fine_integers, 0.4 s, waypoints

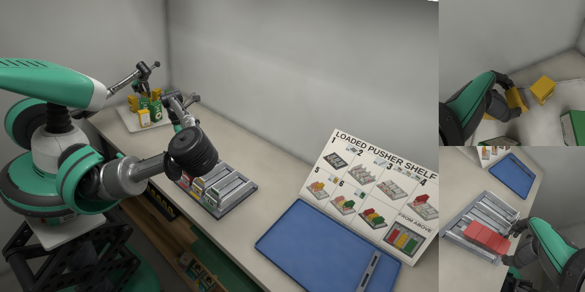R 404 -220 165, 5 16 -99, -5 -99 -16, 51, tips 15 14 124, 24 80 126, 6 80 125, -10 40 66, -22 39 60. L 668 437 93, 24 -3 -97, 3 -100 4, 45, tips 15 -17 124, 24 -77 125, 6 -77 125, -10 -40 62, -21 -39 56. Base. Camera -118 -769 772, 63 50 -60, 65 -75 6
40448,-22016,16462,-29776,869,-688,5134,1501,1355,12439,2358,7991,12554,609,7986,12529,-970,4011,6569,-2151,3910,5982,66847,43717,9327,30850,544,3765,4465,1541,-1746,12435,2378,-7712,12522,552,-7709,12522,-997,-4019,6198,-2095,-3914,5597,0,0,0

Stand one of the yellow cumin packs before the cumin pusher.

40446,-22019,16461,-29775,869,-690,5103,1502,1324,12441,2358,8040,12552,612,8039,12528,-974,4010,6551,-2123,3923,5933,66778,43712,9981,30850,544,3768,2965,1848,-5838,10939,2172,-5416,11925,519,-5417,11729,-991,-4120,5793,-2072,-3973,5270,-6,-7,-2
